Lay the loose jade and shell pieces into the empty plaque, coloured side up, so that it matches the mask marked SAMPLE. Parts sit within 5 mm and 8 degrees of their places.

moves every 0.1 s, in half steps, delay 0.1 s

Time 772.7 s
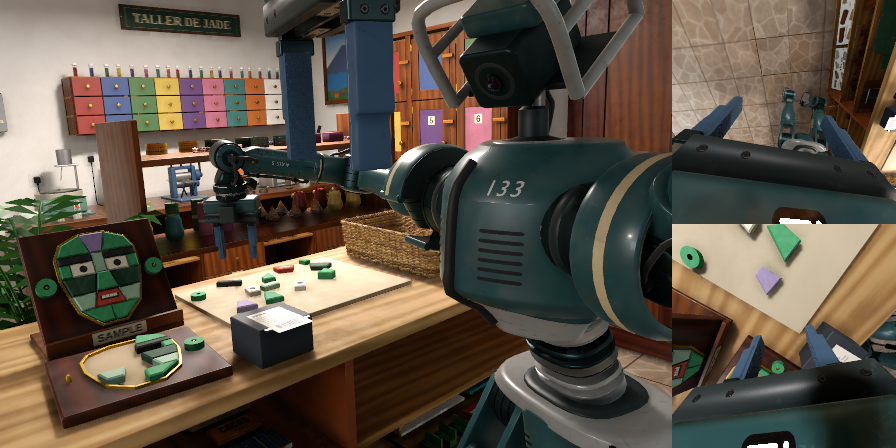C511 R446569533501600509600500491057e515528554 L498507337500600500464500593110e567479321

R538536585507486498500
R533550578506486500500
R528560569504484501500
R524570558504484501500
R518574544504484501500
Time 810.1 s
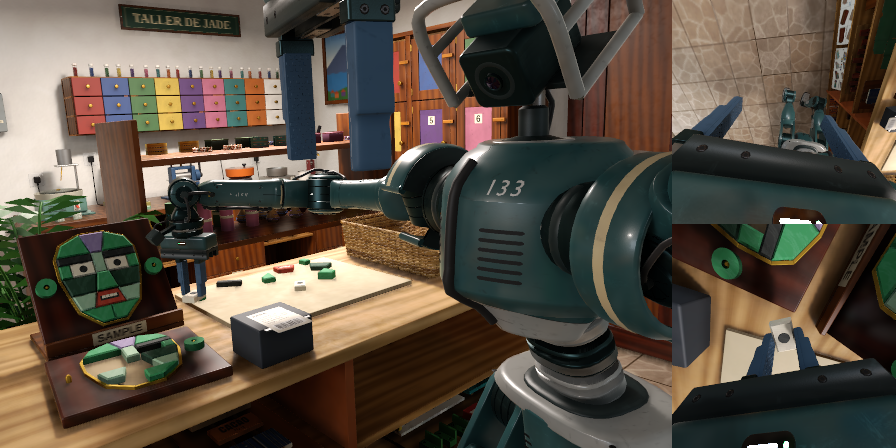C511 R419586521500600500406500535028e492539542 L498507337500600500464500593110e567478321

R462516402500538500500e449518446
R465520405500538500500
R471524417499538502500
R475526434499538502500
R484526457500538500500
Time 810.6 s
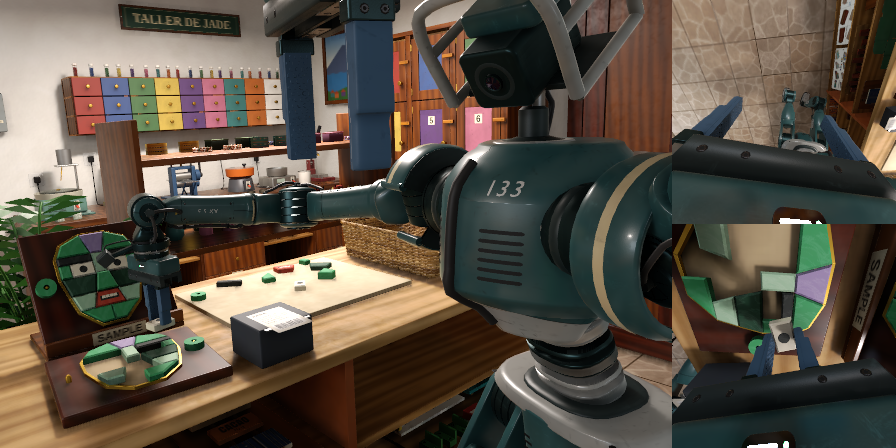C511 R410591495500600500425500566028e478544527 L498507337500600500464500593110e567479321

R491522477502536501500
R497514492500522500500
R500504497
hold
hold
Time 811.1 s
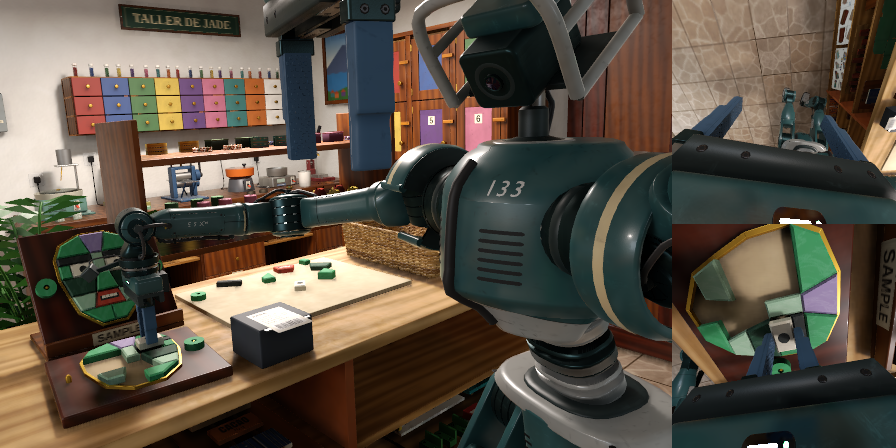C511 R407596489500600500443500582028e475546522 L498507337500600500464500593110e567479321

R500504500
R500510500
R500512500
R500512500
R500510500
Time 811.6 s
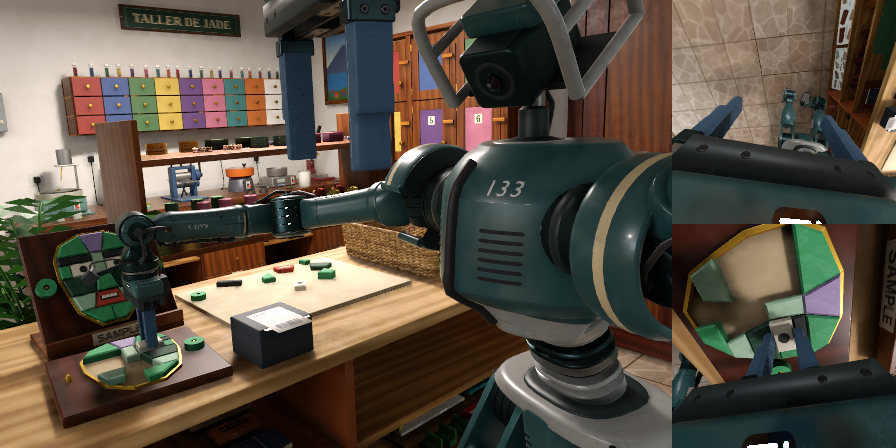C511 R407598488500600500443500582028e475547522 L498507337500600500464500593110e567479321

R500508500
hold
R500502500502502501500
R500500500
R502500501500500500500
